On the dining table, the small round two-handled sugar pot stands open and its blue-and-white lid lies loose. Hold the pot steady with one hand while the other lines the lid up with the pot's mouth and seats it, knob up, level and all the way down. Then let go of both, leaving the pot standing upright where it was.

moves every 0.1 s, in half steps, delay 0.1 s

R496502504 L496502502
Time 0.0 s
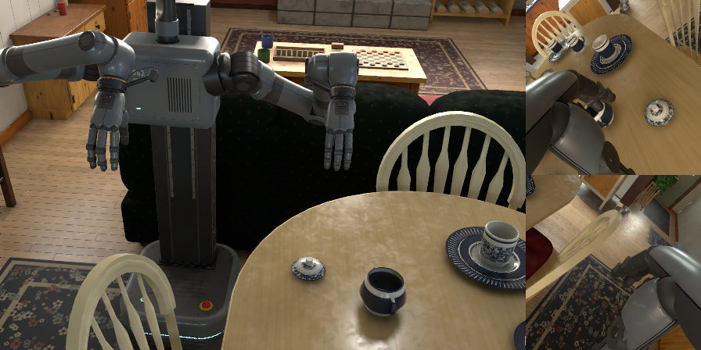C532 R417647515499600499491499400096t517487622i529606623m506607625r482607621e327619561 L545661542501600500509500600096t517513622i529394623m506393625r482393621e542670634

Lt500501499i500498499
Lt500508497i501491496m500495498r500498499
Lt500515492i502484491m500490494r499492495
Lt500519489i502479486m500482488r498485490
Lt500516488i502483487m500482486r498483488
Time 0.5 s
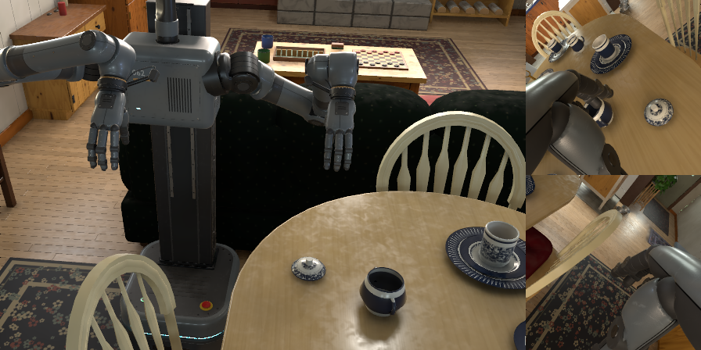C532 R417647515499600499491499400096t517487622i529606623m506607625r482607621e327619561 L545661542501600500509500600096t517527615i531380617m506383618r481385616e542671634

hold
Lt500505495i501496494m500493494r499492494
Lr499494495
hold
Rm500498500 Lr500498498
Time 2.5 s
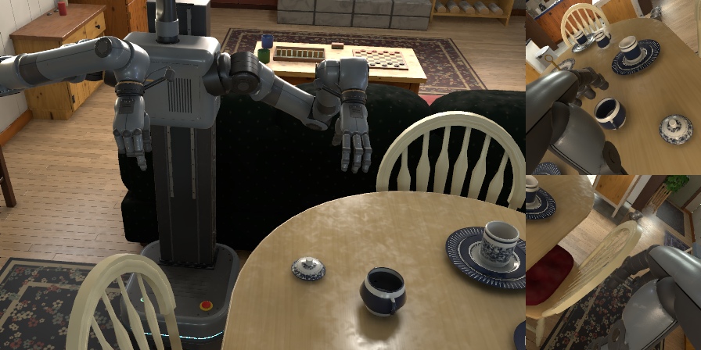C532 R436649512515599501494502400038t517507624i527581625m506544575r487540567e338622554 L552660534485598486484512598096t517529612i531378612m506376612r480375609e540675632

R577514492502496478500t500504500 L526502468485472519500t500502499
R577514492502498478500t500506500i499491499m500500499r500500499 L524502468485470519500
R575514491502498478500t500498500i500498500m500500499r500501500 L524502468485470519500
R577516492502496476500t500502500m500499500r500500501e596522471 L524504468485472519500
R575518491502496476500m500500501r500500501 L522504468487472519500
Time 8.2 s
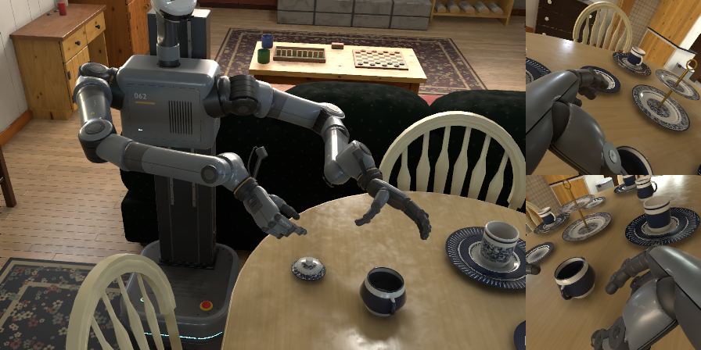C532 R522692505579559514510509401029t517515624i526577625m506544575r487540567e391662549 L577686494482550415402500520096t517531611i531376612m506375613r480375609e548678629

R494536504e547534515 L496538500e502536496
R494536504e547536515 L496538500e502538496
R496540502e547538515 L496542500e500540496
R496542502e547538515 L496542500e500540496
R496536502e545536515 L496538500e502538496
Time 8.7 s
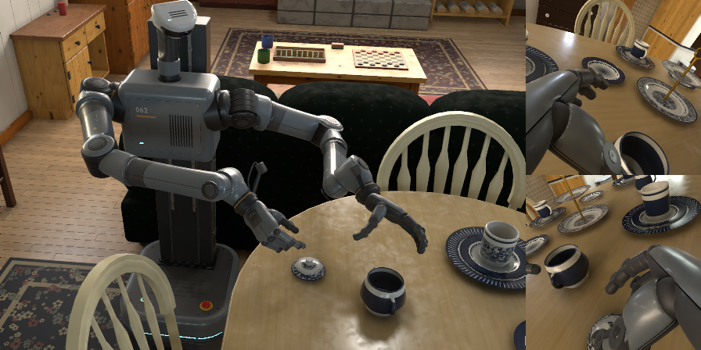C532 R522704505579559514510509401029t517515624i526577625m506544575r487540567e392675549 L577698494482550415402500520096t517531611i531376612m506375613r480375609e548692629

R494524504e545530513 L496528502e504532496
R494510504e541518515 L496514502
Re545502515
R496500504
L496504500
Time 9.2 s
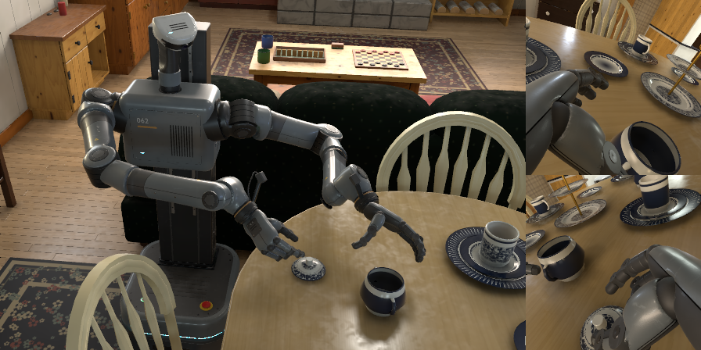C532 R522708505579559514510509401029t517515624i526577625m506544575r487540567e392680549 L577702494482550415402500520096t517531611i531376612m506375613r480375609e549695629

hold
hold
R500506502 L493508491
R504516500 L490518479
R510524499500500498500e561494523 L488526469
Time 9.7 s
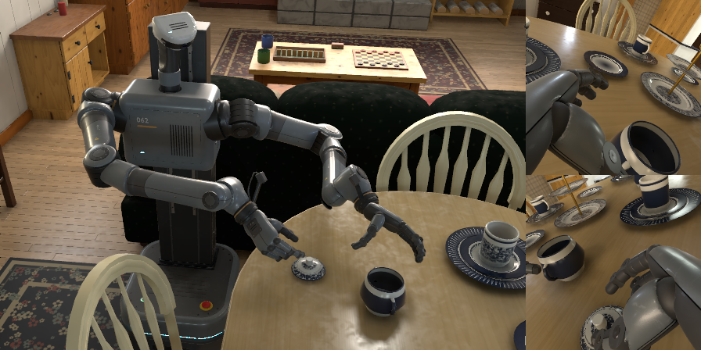C532 R523709505579559514510509401029t517515624i526577625m506544575r487540567e392680549 L577703493482550415402500520096t517531611i531376612m506375613r480375609e548696628

R512528501e562490525 L485530461500502500500
R512524501498500496500e568492525 L485532459
R512524503t500501500i500499500e568496529 L485534461i500502501m500502501r500501501
R510522505t500505500i500495500e566502531 L487532465t500496504i499506504m500505504r501505504
R506520506500500500500e562506531 L488528469t500496505m500505504
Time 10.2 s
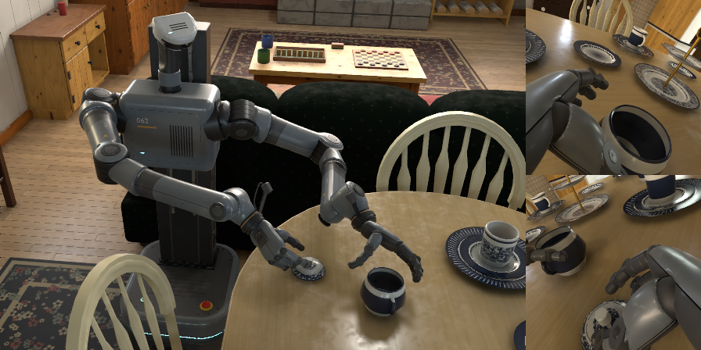C532 R527716504581558514511508401029t517515624i526577625m506544575r487540567e398678551 L575710483482550415402500521096t517531611i531376612m506375613r480375609e548700619

R503516508t500505500i500496500e558508530 L490522475t500496504i499504504m500505504r501505504
R502512506t500503499i500497499m500500499r500500499e558508530 L491516481i500503502r500504503
R499506508t499500500i500499500 L493510489t500498500m500502501
Rt500502500i500498500
Rt500507499i499493499m500500498r500500498 L496502500
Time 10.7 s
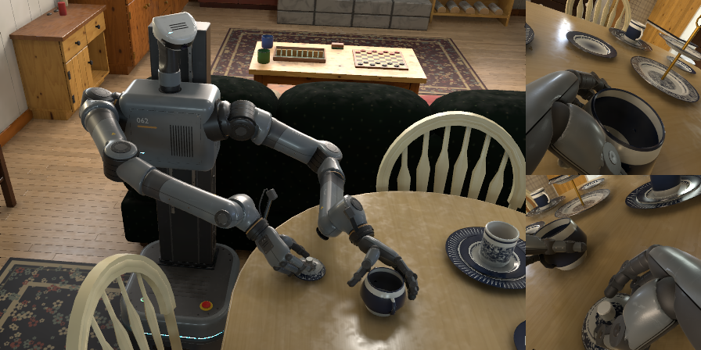C532 R530720504580558514511509401020t517521623i526571624m506544575r487540566e402677553 L573715477482550415402500521096t517526616i530384617m506382618r481382615e547703613

Rt500501500i500501500m500500501r500500501
Rm500500501r500500501
Ri500504501 Lt500501500
Rt500498500 Lt500503499m500501500
Lt499500500i500502501m500502501
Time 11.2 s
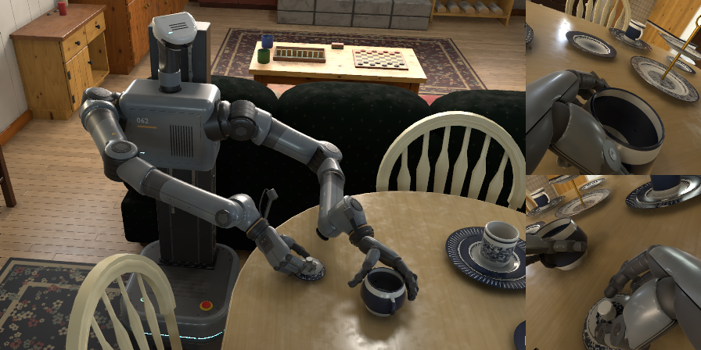C532 R530720504580558514511509401018t517522624i526571625m506544575r487540567e402677553 L573715477482550415402500521096t517524616i530384617m506382618r481383615e547703612

Rt500504500i500497500 Lt500503498i500501501m500503502r500503502
Rt500505500i499495500 Lt500495502i500503502m500504503r501505503
Rt500505500i499495500 Li500503502m500504503r501505503
Rt500504500i499494500 Lt500495502i500504503m500505503r501505503
Rt500504500i500494500 Li500503503m500505503r500505503
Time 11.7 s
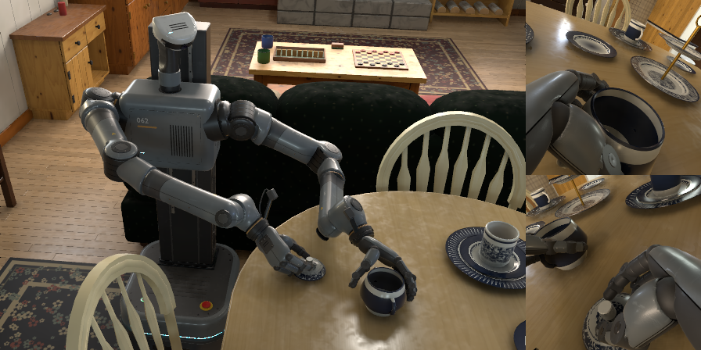C532 R530720504580558514511509401013t517526624i525567625m506544575r487540567e402677553 L573715477482550415402500521096t517522617i530387619m506387621r481387618e547703613

Rt500504500i500494500 Lt500498501i499505503m500505502r500505503
Rt500505500i500494500 Lt500496502i499508503m500505501r501505501
Rt500505500i500499500 Lt500496503i499508503m500501500r501506500
Rt499506499i500500499 Lt500496503i500504502r500505500
Rt499507499 Lt500495502i500497499r501506500
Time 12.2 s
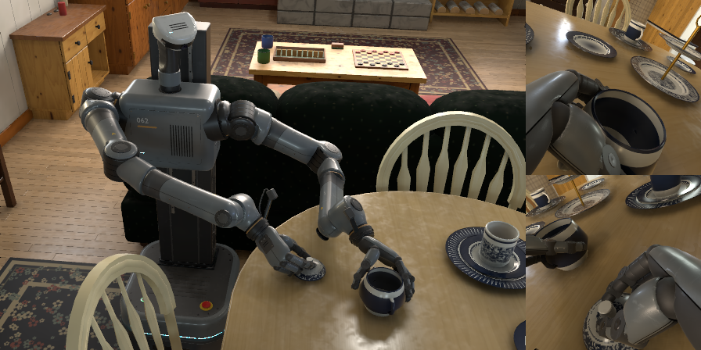C532 R530720504581558514511509401006t518530624i525561626m506544575r487540567e402677553 L573715477482550415402500521096t517517620i529395623m506393624r482396621e547703613

Rt499507499 Li500499499r500500501
Lt500488504i500505502m500502501r500499500
Rt499506500 Lt500482505i499509503m500504501r500498500
Rt499505498i499494498 Lt500487504i499507502m500503500
Rt500510496i499488496m500500497r500500498 Li499508502m500503500
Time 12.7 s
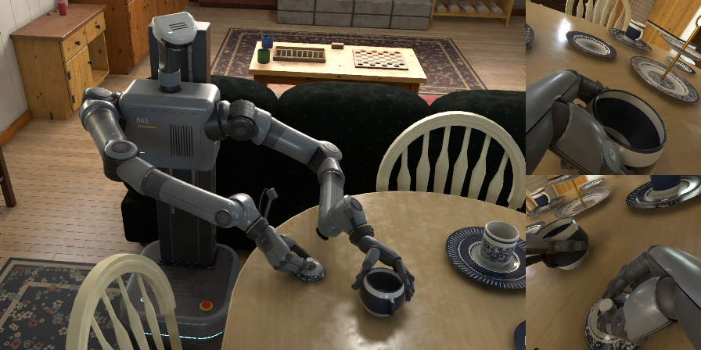C532 R530719504581558514511509401004t518533625i525564625m506544575r487540567e402677553 L573715477482550415402500521096t517512622i529393623m506393624r482398621e547703612

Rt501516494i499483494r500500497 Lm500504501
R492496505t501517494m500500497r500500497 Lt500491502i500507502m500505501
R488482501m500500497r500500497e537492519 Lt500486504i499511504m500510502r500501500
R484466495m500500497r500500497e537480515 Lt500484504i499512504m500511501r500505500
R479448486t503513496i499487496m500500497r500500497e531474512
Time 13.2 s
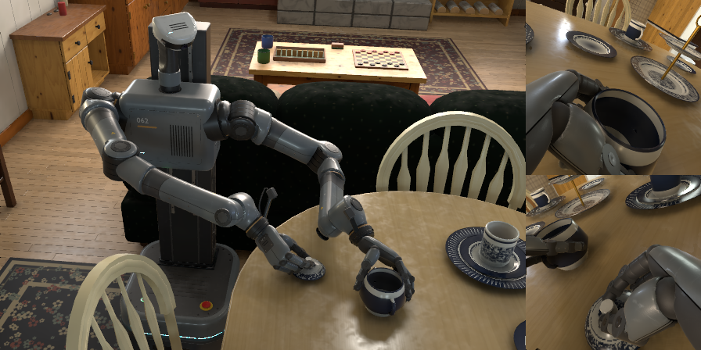C532 R530717503580558514511509401000t515536623i525561624m506544571r487540563e402673552 L573715477482550415402500521096t517513622i529395624m506394624r483398621e547703612

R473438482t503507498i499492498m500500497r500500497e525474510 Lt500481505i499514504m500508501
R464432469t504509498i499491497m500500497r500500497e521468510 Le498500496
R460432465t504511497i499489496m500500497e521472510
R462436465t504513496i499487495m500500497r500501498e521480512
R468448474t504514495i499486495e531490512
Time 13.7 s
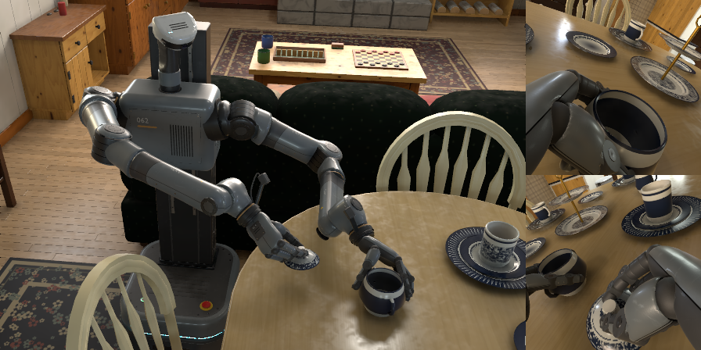C532 R523700495581558514511508401001t516535623i525561625m506544566r487540558e396661550 L573715477482550415402500521096t517515621i529394624m506395625r483403621e547703613

R477456482t504515495i499486495m500501498r500501499e537496515
R483466489r500501499e543500515
R488484497r500501499
hold
hold
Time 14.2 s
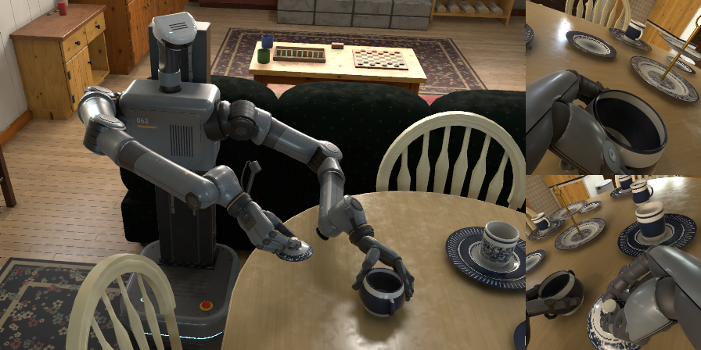C532 R519691491581557514511508401001t516536623i525561625m506545563r487542557e394656550 L573715477482550415402500521096t517514621i529394624m506395625r483403621e547703613

R494502504
hold
L496502500
R494502506502502502500 L492494501
R494500506506502502500t506515495i499485494r500501500 L484488505
R496500506506500502500 L471484508500504500500
R494500506504500504500e557512522 L459488513500510500500
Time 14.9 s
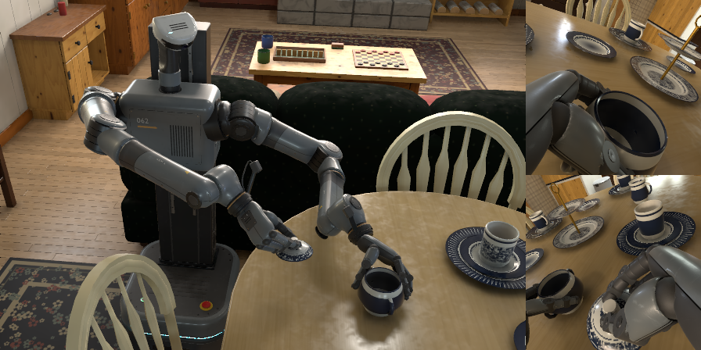C532 R520691491580558515510511401001t516536623i525561625m506545563r486543556e395656550 L572714477482550415402500521096t516513622i529396624m506395625r483403621e547703613

R491500507504500504500 L447492516500514498500
R493496508504500504500 L436494519500516498500e502492526
R494500506504500504500 L426496523500518500500t503481504i499512503e502492528
R492500505504500502500 L418500524500522500500e502492532
R491500507504502502500e557514522 L416502524500524500500e500494530
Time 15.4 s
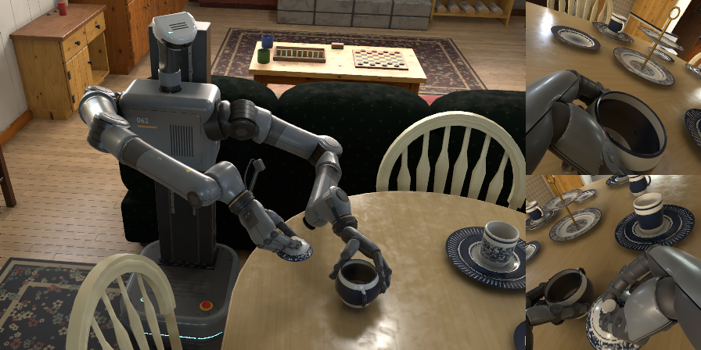C532 R520691491578560518510515402001t517535623i525561624m506545563r486543556e397655551 L557712482472550418406500533096t515513622i529396624m506395625r483403621e548701619

R491500507504502504500e560512524 L416498524500522500500e500490528
R493500508502500502500e557518522 L418500526500522500500t504480505m500505500e500490526
L420502524500522500500e500490524
L428504519500520500500e501490520
R492500503 L437504517500516500500e501490516
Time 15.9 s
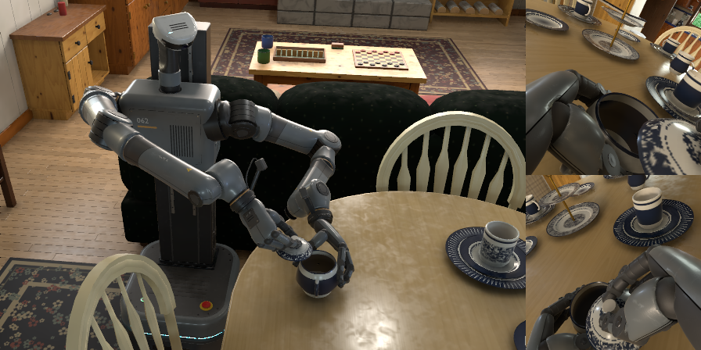C532 R520691492576561520510519402001t517535623i525561624m506545563r486543556e398654552 L535712489456550426414500551096t517515621i529397625m506397625r483403621e547700626

L449508514500512500500e499496514
L457510511500510500500e497502512
L471514508
L484516503
L492510501
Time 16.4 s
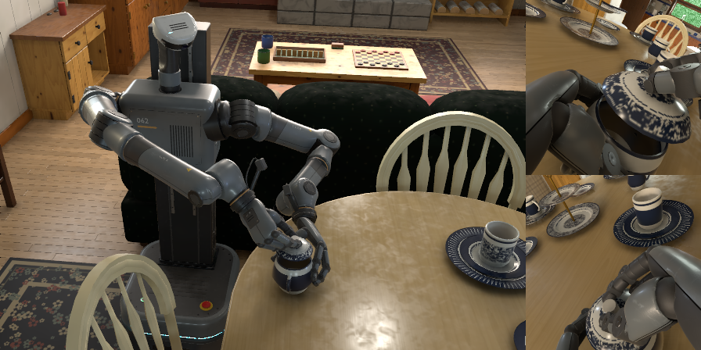C532 R520691492577561519510519402001t517535623i525561624m506545563r486543556e398654552 L522714493448550430420501560096t517514621i529397625m506397625r483403621e547701628

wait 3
Lt500480505m500504500
hold
R490502503
hold
hold
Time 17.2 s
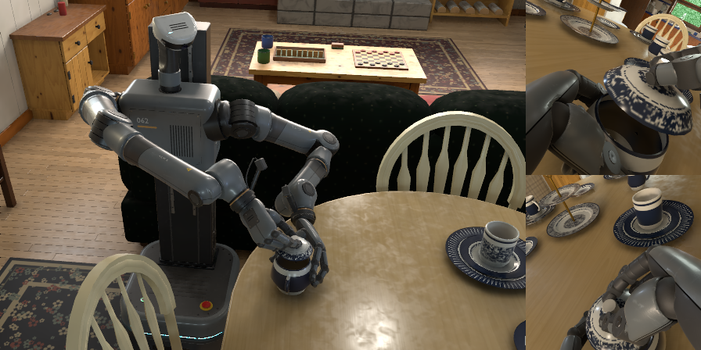C532 R520691492577561519510519402001t517535623i525561624m506545563r486543556e398654552 L522715493448549430420500560096t517515621i529397624m506397625r483403621e546702628

R492504505
R492512505
R490522505
R490528505500500498500
R492528503
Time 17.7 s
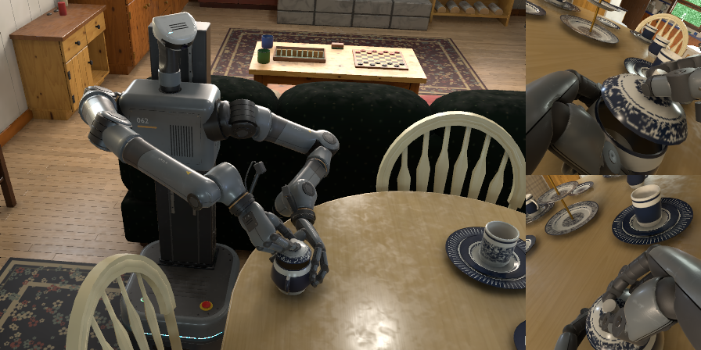C532 R519694492577561519510519402001t517535623i525561624m506545563r486543556e398655552 L522715493448549430420500560096t517515621i529397624m506397625r483403621e546702628

R492526503
R492524505
R494518506
R494512504500500500500
hold
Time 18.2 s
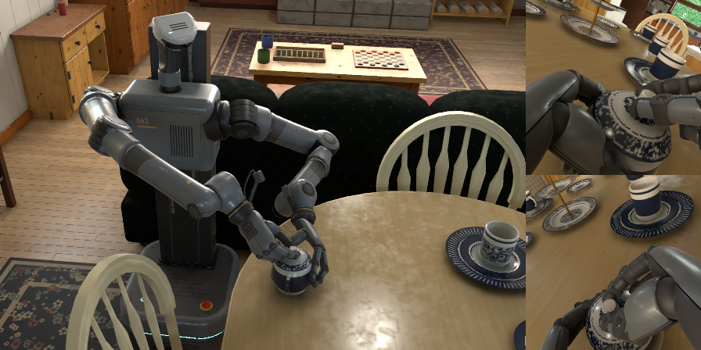C532 R519699492577560519510518402001t517535623i525561624m506545563r486543556e397658551 L522715493448550430420500560096t518515621i529397624m506397625r483403621e546702628

R492508505 L494504498
hold
hold
R494506504
R494502504t504512496i499489496 Lt499479505
Rt501504499i499496499
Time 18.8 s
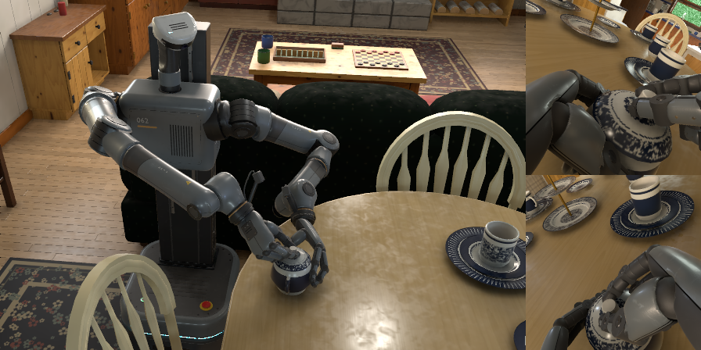C532 R519699492577560519510519402001t517535623i525561624m506545563r486543556e398658551 L522715493448550431420500560096t518515621i529397624m506397625r483403621e546702628

Rt500499500i500501500
Rt500499500i500501500
Rt500499500i500502500
Rt500498500i500502500
Rt500493500i500505500m500500502r500499502
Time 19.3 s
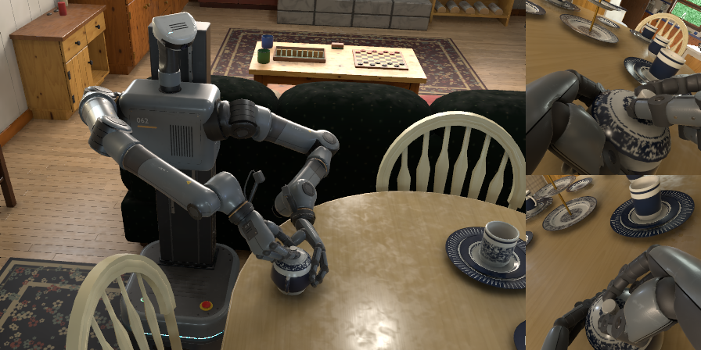C532 R519699492577561520510519402004t517533624i525563625m506545563r486543556e398658551 L522715493448549431420500560096t517514621i529397624m506397625r483403621e546702628

R492502503t500493500i500505500m500499505r500499505
Rm500500506r500499505
Rt500497500i500501500m500500506r500499505
R492500503t500497500i500501500m500500506r500499505
R490488503t500491500i501507500m500499505r500499504
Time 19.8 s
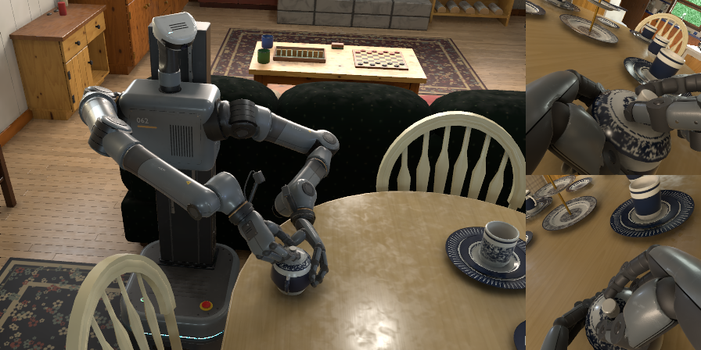C532 R519699492577561520510519402014t517526624i525568625m506545570r487542562e398658551 L522715493448550431420500560096t517514621i529397624m506397625r483403621e546702628

R486474503t500490500i501509500r500499503
R476462504
R467454506i500503500 L498502498
R455448509t500499500 L502496498
R447442512 L508488495
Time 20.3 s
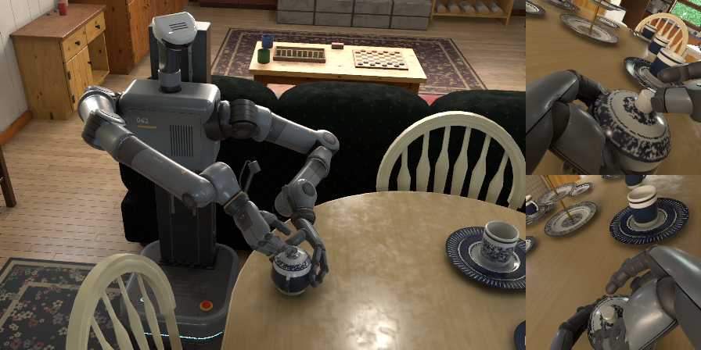C532 R515690492577561519510519402028t517516624i526577625m506544575r487540567e390649550 L522715493448550431420500560096t517514621i529397624m506397625r483403621e547701628

R437440515 L521486491500496498500
R430444519500500500500 L533490490500492498500
R432452519 L547494485500488500500
R441460518 L557496482500484500500t504480505i500511503e502496494
R451470514 L566500481500480500500e503496490
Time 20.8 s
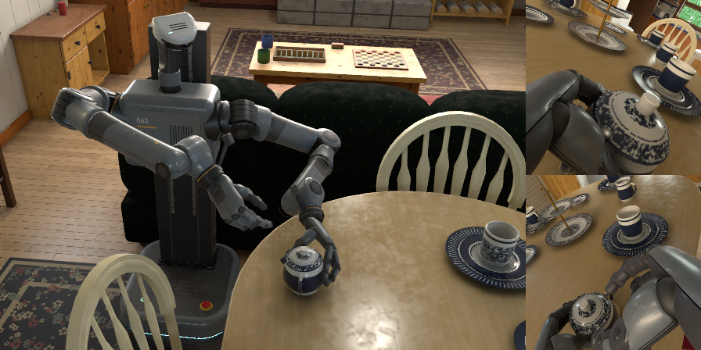C532 R499674497577560519510518402028t517515624i526577625m506544575r487540567e372637552 L532712490453550427416500554096t514514621i529397624m506396625r483403621e548699626

R459478513 L574500479500478500500
R475488508 L578500478500478500500
L578500476500478500500
L576502476500478498500e502502472
L574502477500480498500t504481505m499507501
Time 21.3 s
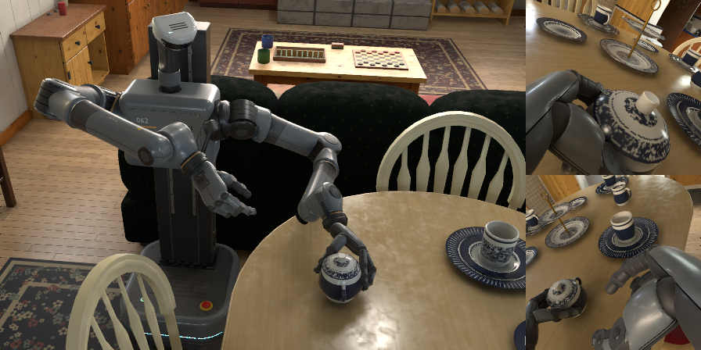C532 R492670499577561519510518402028t517515624i526577625m506544575r487540567e367635553 L552712484467550420408500538096t516513622i529397624m506396624r483403621e548701622

L566500481500482500500
L555500484500482500500
L545504487500486500500
L535508489500492500500e502496478
L521512493e501498486
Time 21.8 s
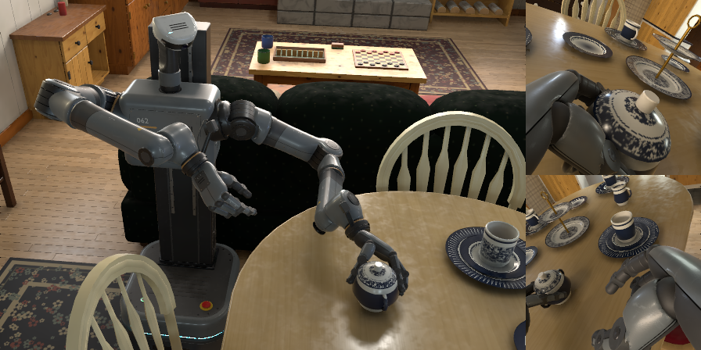C532 R492670499577561519510519402028t517515624i526577625m506544575r487540567e367635553 L572713478481550415402500522096t517514621i529396624m506396625r483403621e548701614

L508512499
L500510500
Lt501480505m499506500
hold
hold
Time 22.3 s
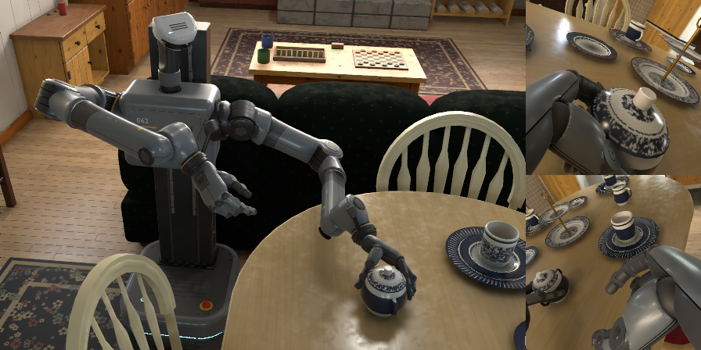C532 R492670499577561519510518402028t517515624i526577625m506544575r487540567e367635553 L575715477482549415402500521096t518514622i529396624m506396625r483403621e547702613

L496504500t500491503i500506502m500503501
Lt500501500i500501500m500500501
Lt500501499i500499500m500499500r500499500
Lt500501500i500499500m500498500r500498500
L496504502t500501499i500498499m500497499r500497500
Lt500502499i500497499m500497499r500496500
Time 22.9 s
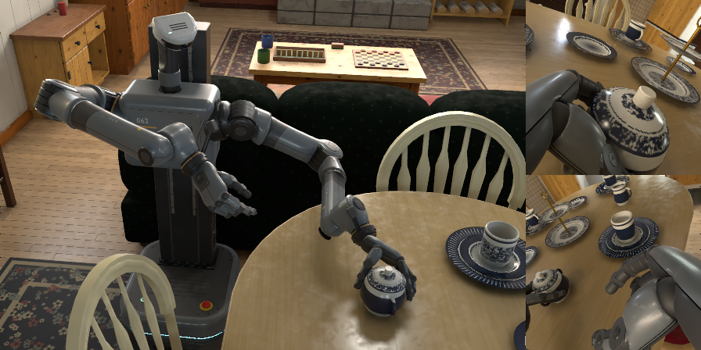C532 R492670499577561519510518402028t517515624i526577625m506544575r487540567e367635553 L574715477482550415402500521096t519516621i529395624m506394625r483401621e547702613

Lt499507496i501492496m500492496r499487497
L496500500i501492495m500492495r499486495
Lt499504497i501492495r499488495
Lt499501499m500497498
Lr500498499
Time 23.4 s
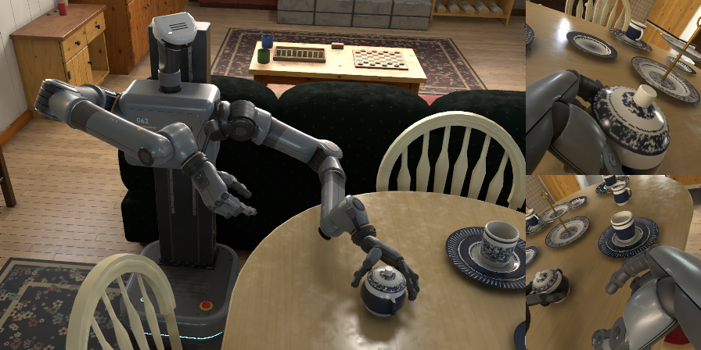C532 R492670499577561519510518402028t517515624i526577625m506544575r487540567e367635553 L574715477482550415402500521096t518522617i530388621m506385620r481385616e547702613

hold
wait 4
L499498508t499504499i501493495m500496498r500496497
L500494524t499508496i501489492m500491493r499492494
L503488540t500510493i501488490m500490492r499492494
L504480552m500492494r499492494
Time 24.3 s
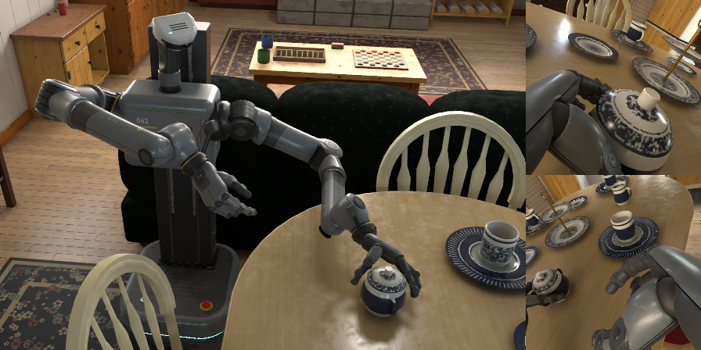C532 R492670499577561519510519402028t517515624i526577625m506544575r487540567e367635553 L575714481482550415402500521096t516529614i531381617m506378615r481379612e548701618

L508464561m500496497
L509448567t500501498e506462559
L507436563i500499499e506456553
L504430550e503462540
L503432536e504464524
